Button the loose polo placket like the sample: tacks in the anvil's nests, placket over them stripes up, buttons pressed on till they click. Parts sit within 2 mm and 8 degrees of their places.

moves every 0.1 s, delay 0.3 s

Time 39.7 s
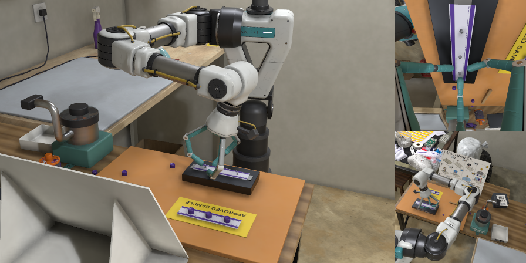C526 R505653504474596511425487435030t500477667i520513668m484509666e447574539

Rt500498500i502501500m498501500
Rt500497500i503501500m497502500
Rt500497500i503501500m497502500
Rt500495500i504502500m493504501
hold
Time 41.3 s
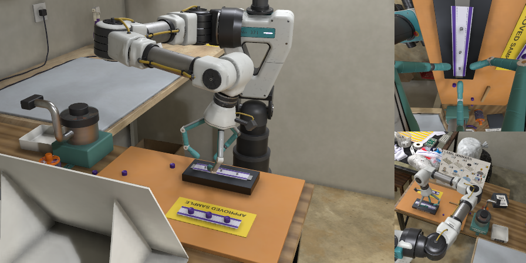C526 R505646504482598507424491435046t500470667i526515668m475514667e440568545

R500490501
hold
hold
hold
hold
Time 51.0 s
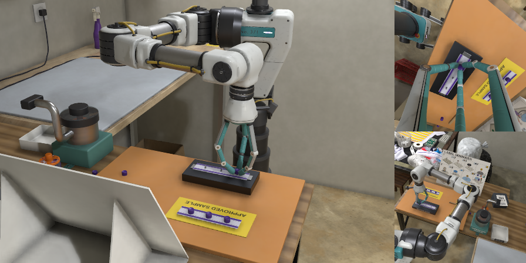C526 R526645496500600500462500408011t500488699i510506699m489506699e449572538

hold
Rt500502500i497498499m503499499
R502499501500499500500t500499500i500500501m500500501
R502499501500498500500i501501500m499500500
Rt500498500i501501500m499501500
R501499501500498500500t500498500i502501499m498501499
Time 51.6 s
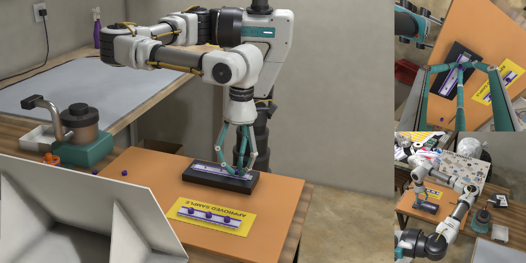C526 R526645496500600500462500408012t500488699i511506699m489506699e449572538

R501498500500498500500t500498500
R501492500t500498500i502501500m498501500
R499485501t500498500
R489475503i502501500
R475471505i501501500e480484515
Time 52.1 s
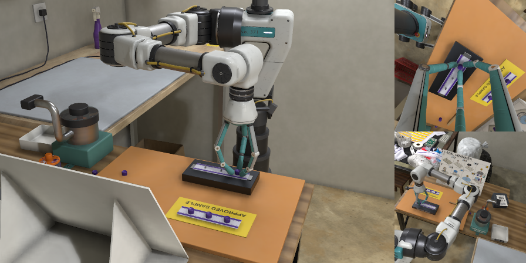C526 R526645496500600500464500407017t500485699i513507699m487507699e449572538

R457475508500501500500m499501500
R443483510
R435491511
R432495511
R431498511500501500500
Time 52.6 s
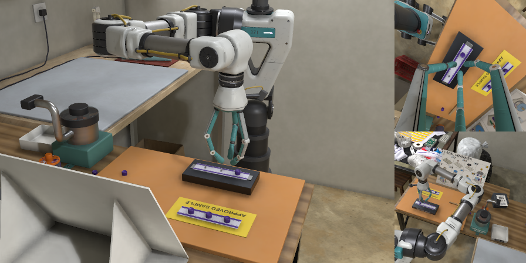C526 R518636497500600500464500407020t500483699i514508699m486508699e444568542

R431499512
R431499512e464503548
R432499512501501501500e468502547
R432499511e471502547
R432499511e475504545
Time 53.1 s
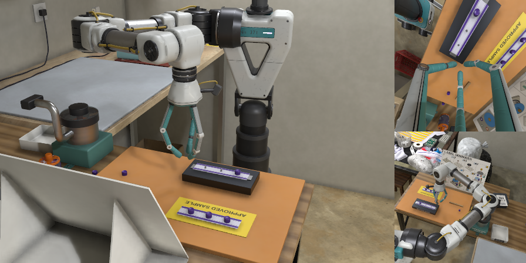C526 R487635502501600500463500407021t500483699i514509699m485509699e423569564

R433503511500501501500e477507545
R437508511e481508541
R451516509e486510532
R466521506500501500500e491510522
R482521504e495508513
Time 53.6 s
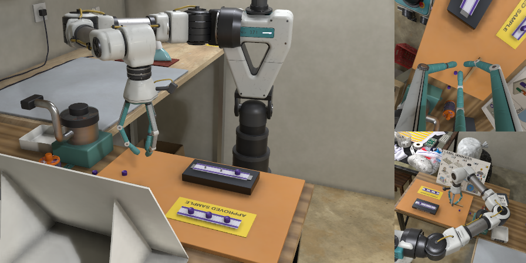C526 R459636507500600500462500407021t500483699i514509699m485509699e413570582

R492517502
R498512501
R501507501
R502504501
hold
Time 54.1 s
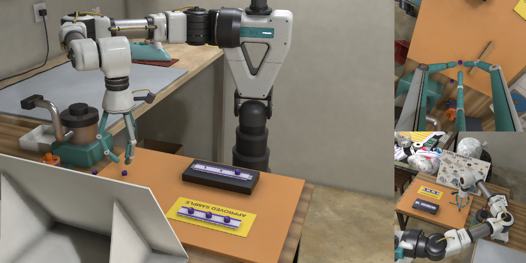C526 R450644508501600500461500408021t500483699i514509699m485509699e411573588

hold
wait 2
R501503501
R501508501
R501515501
R501518501
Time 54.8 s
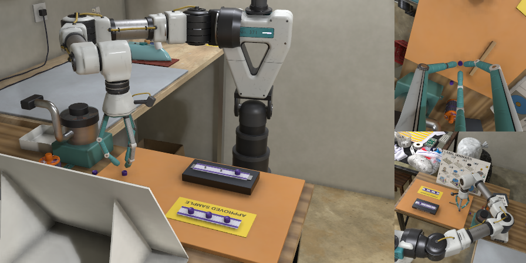C526 R450645509500600500461500408021t500483699i514509699m485509699e411574588

R501517501
R501512501
R502507501
hold
hold
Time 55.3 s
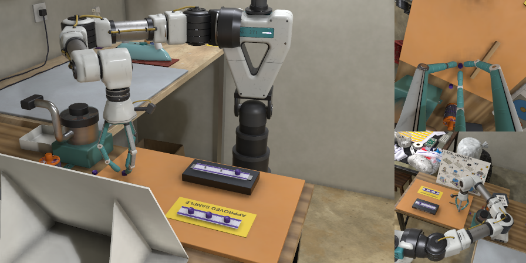C526 R450651509500600500461500408021t500483699i514509699m485509699e410576588

hold
hold
Rt500504500i497498500m503498500
hold
Rt500504500i497498500m504498500
Rt500500501i500500501m501500500
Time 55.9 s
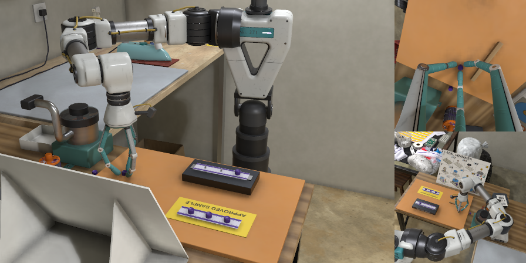C526 R450653509500600500461500408020t500484699i514508699m485509699e410576588

Rt500504499i495497498m506497498
Rt500505498i493496498m507496498
R501499500t500505498m507496498
hold
hold
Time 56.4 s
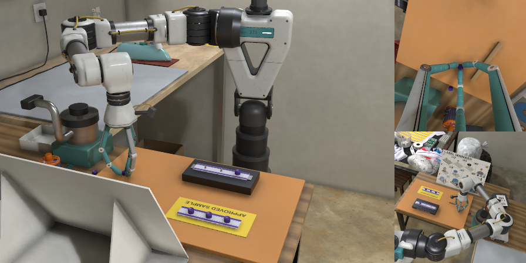C526 R450653509500600500461500408011t500489699i510506699m489507699e410576588

hold
R501491501
R502482501
R505467500
R512456499
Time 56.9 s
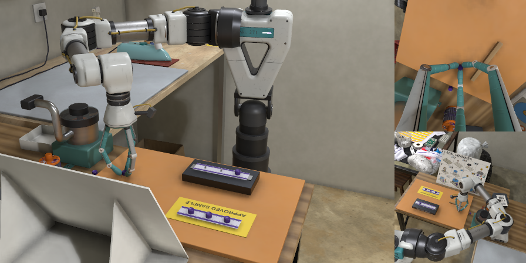C526 R450653509500600500461500408011t500489699i510506699m489507699e410576588

R528454497
R546459495e511484474
R561474494e516485465
R569485492e520490459
R572494492e524495455
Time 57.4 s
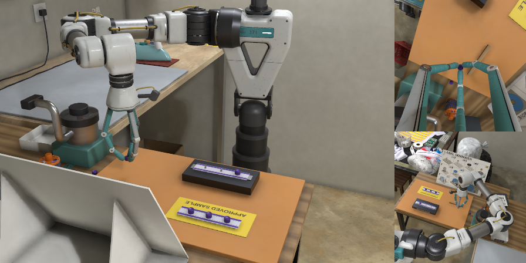C526 R457638508501600500461500408011t500489699i510506699m489507699e412572584

R573498492e527498454
R573499492i493498498m506496498e530498454
R574499493e534497454
R573500493
R570501493
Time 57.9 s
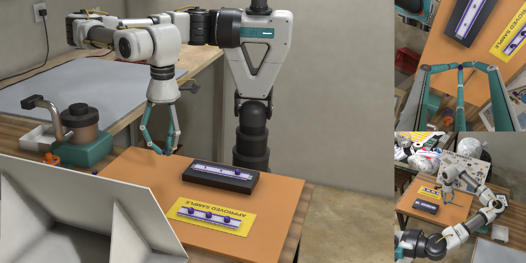C526 R485634503500600500461500408011t500489699i510506699m489507699e422568565

R560504494
R548507496
R531510497
R517512499i494496497
R507511500
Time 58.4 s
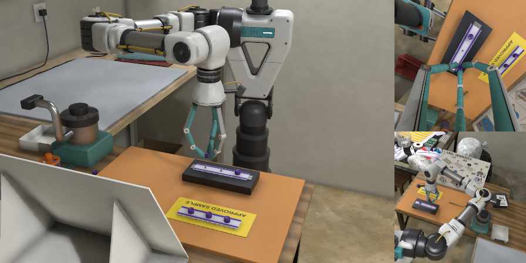C526 R511636500500600500461500408011t500489699i510506699m489506699e437568548

R503508501
hold
R501501501
R501500501
hold
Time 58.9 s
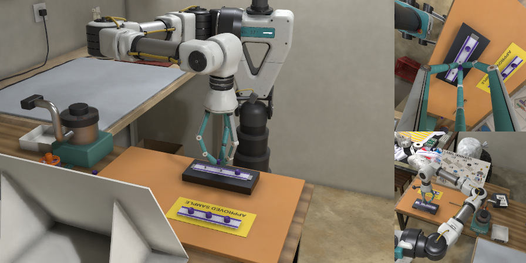C526 R515640500500600500461500408011t500489699i510506699m489506699e439570546

Rt500503499i494497498m507497497
hold
hold
R504501502
R506504502
R507509503
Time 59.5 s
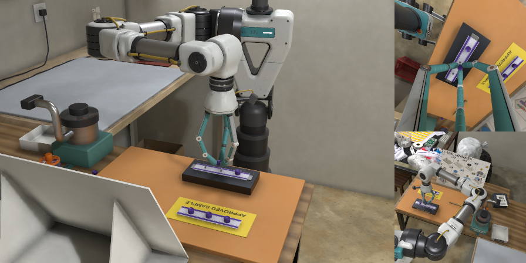C526 R515640500500600500461500408011t500488699i510506699m489506698e439570546

R505512502
R503511502
R502509501
hold
hold
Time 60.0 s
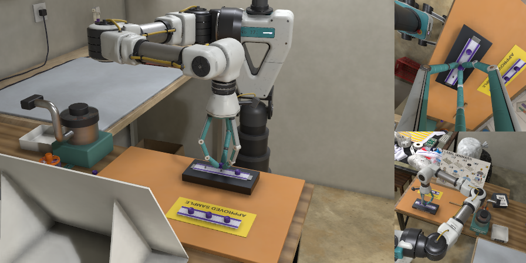C526 R516644500500600500461500408011t500488699i510506699m489507698e440572545

hold
hold
hold
Rt500502500i497498499m503498499
R501499501500501501500t500499500i500500501m501500500
R501499501500502501500i501501500m499501500
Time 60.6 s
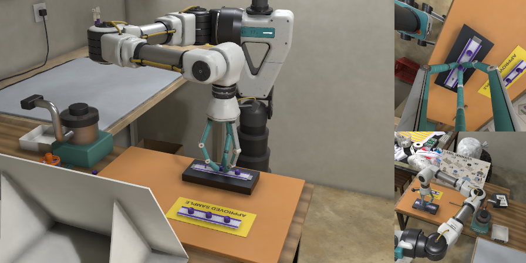C526 R516645500500600500461500408011t500489699i510506699m489507698e440572545

Rt500498500i501501500m499501500
R501499500500502500500t500498500i501501499m498501500
R501498500500502500500
R501492501500502500500t500498500i502501500
R499484501500502500500t500498500
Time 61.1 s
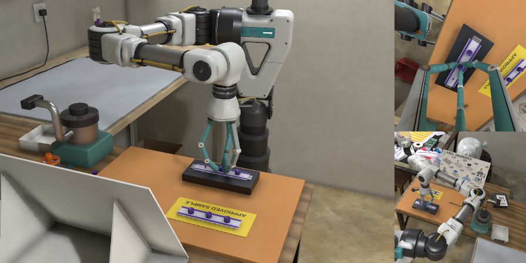C526 R516645500500600500460500409015t500486699i512507699m488508699e440572545

R489474503500503500500i502501500m499500500
R474469505500506500500i501501501m499500501
R456473507500508500500e468487531
R442481509500509500500t500499500i501501500
R434491511500510500500
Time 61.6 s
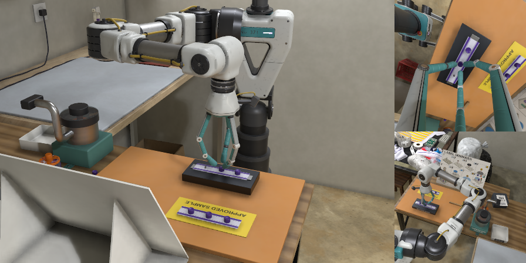C526 R513639501500600500456500410020t500484699i514508699m486508699e438569547

R430496511500510500500
R429498511500511501500
R429499511500510501500
R430498511500510501500
R430499511500510501500e474503549
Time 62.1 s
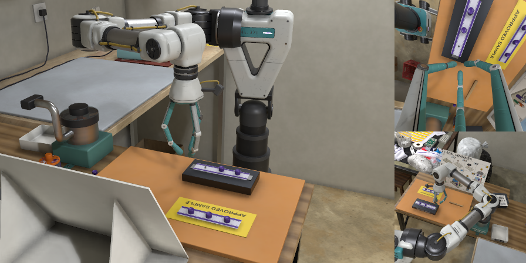C526 R487635504501600500444500417021t500483699i515509699m486508700e422568565

R430498511500510501500e477503548
R429499511500510501500e480503547
R429499511500511500500e483503545
R430500511500511500500
R433507511500510501500
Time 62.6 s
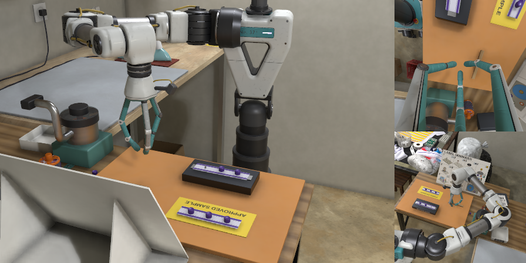C526 R459634509500600500433500426021t500483699i515509699m486508700e412570584

R438515510500510501500
R453524508500508501500
R469529505500507501500
R486527503
R495521502500503501500
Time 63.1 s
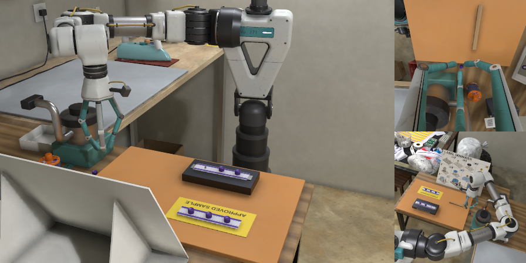C526 R434637513500600500424500435021t500483699i515509699m486508700e408571597

R500513501
R501508501
hold
hold
hold
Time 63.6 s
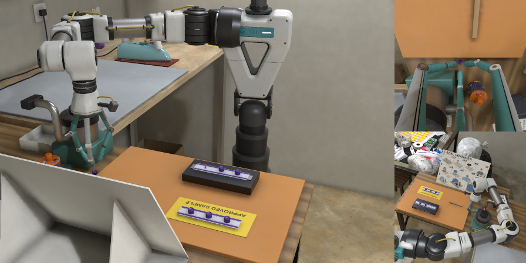C526 R428647514500600500420500439021t500483699i515509699m486508700e407575601

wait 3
R501502501
R500506502
R500510502
R500512502
R501513501
R501513501
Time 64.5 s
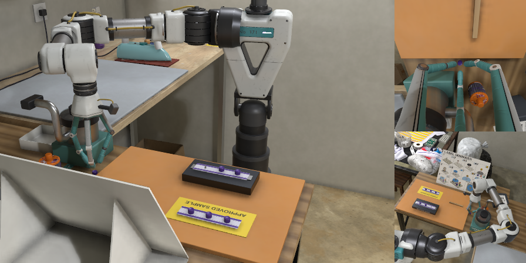C526 R428649514500600500420500439021t500483699i515509699m486508700e407575601

R501511501
R501509501
hold
hold
hold
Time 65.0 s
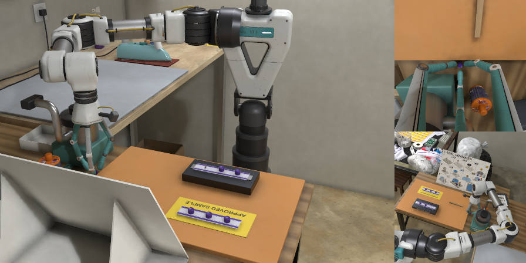C526 R428654514500600500420500439021t500483699i515509699m486508700e407577601

Rm499500500
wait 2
Rt500504501i497498501m504498500
hold
Rt500505500i496498500m504498500
Rt500504498i495497498m505497498
Rt500507498i491495497m508495497
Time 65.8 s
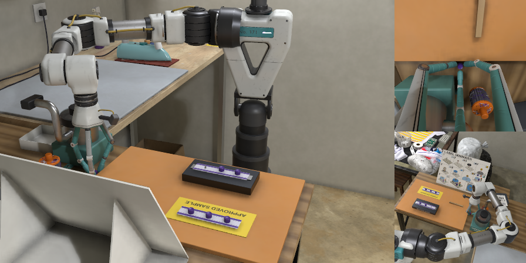C526 R428656514500600500420500439016t500486700i513508700m488507700e407577601

Rt500504499i494496498m506497498
hold
hold
R501491501
R501481501
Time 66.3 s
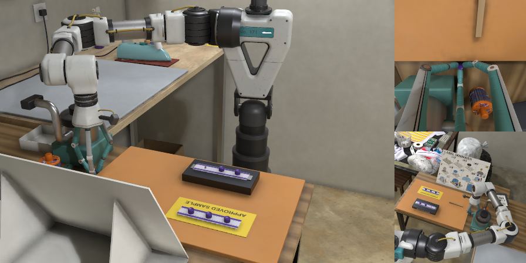C526 R428656514500600500420500439011t500488699i511507699m490505699e407577601

R502464500500502500500
R505450500500504500500e500487500
R513439499500507500500m505497498e501483496
R525437499500509500500t500504498i494497498e503482489
R542448497500511500500e505483482
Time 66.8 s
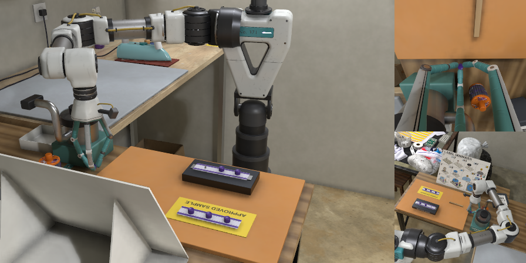C526 R428647514500600500419500441011t500488699i511506699m490506699e407575601

R557463495500512500500i494496498
R568480494501513500500t500504499
R574490494501513500500m506496498
R576496494500512500500i493496498
R576498494500512500500t500505499
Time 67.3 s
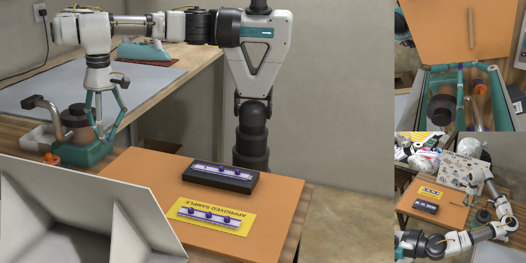C526 R441629513500600499412499452011t500488699i511507699m490506699e408569596

R576499494500512499500e520494457
R576499493500513499500e523494455
R576499493500513499500e527491454
R576499494500513500500
R575502494500512500500
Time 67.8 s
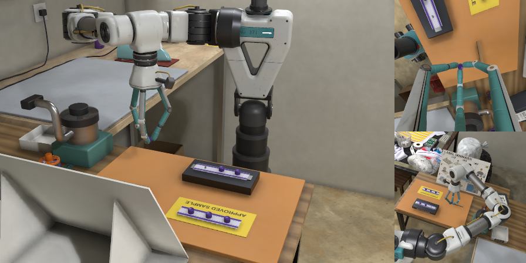C526 R471628509499600500405499467011t500488699i511506700m490505699e415567579

R571507495500512500500
R552518496
R530527498499505499500
R512529500
R503525502499501499500
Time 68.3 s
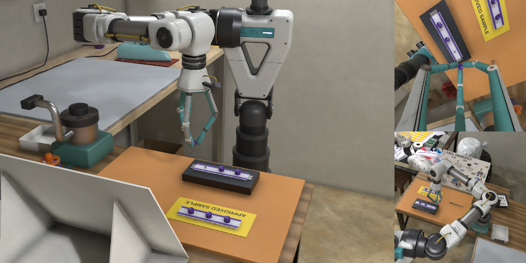C526 R500629506499600501401499484011t500488699i511507700m490505699e428564559

R501516501
R501510501
hold
hold
Ri493495497m507498498
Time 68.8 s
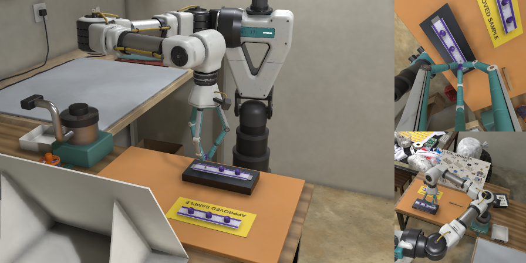C526 R505639505500600500401500487011t500488699i511507700m490505699e431568554

hold
hold
R503502499
R503505498m506496498
R504510498
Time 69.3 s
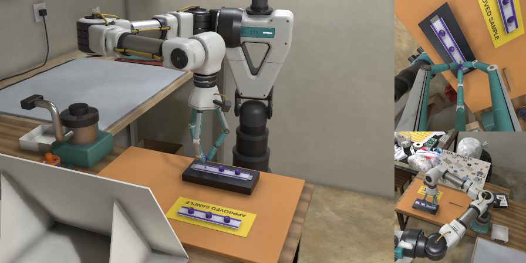C526 R505640505500600500401500487010t500488699i511506699m491506699e431569554

R503512499
R502511500
R502509500
hold
hold
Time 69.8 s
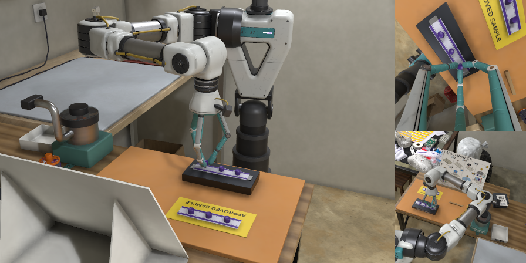C526 R505643505500600500401500487010t500488699i511506699m491506699e431570553

hold
R501499501
hold
hold
Rt500502499i496498499m503498499
R501499501500499500500t500501500i500500501m500500501
